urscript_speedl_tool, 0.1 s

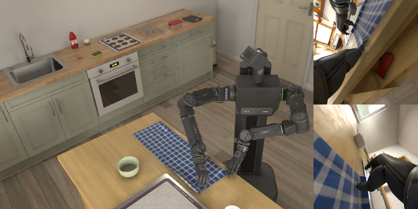R 108 1283 1091, -28 82 -50, 33 -40 -85, 29, tips 12 11 104, 13 67 105, 5 37 63, -8 33 55, -18 33 50. L 329 1316 1220, 17 95 -25, 80 2 60, 25, tips 46 -87 62, 22 -120 82, 3 -128 86, -15 -122 82, -34 -103 71. Camera 2217, -6 56 83, 99 10 0

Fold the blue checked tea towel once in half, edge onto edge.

speedl(in_tool([-0.013, 0.006, 0.009, 0.00, 0.00, 0.00]), a=5) # right
rq_move(163) # right
set_thumb([0.000, 0.000, 0.000]) # right
set_index([0.000, 0.000, 0.000]) # right
set_middle([0.000, 0.000, 0.000]) # right
set_ring([0.000, 0.000, 0.000]) # right
set_little([0.000, 0.000, 0.000]) # right
speedl(in_tool([0.000, 0.000, 0.000, 0.00, 0.00, 0.00]), a=5) # left
rq_move(178) # left
set_thumb([0.000, 0.000, 0.000]) # left
set_index([0.000, 0.000, 0.000]) # left
set_middle([0.000, 0.000, 0.000]) # left
set_ring([0.000, 0.000, 0.000]) # left
set_little([0.000, 0.000, 0.000]) # left
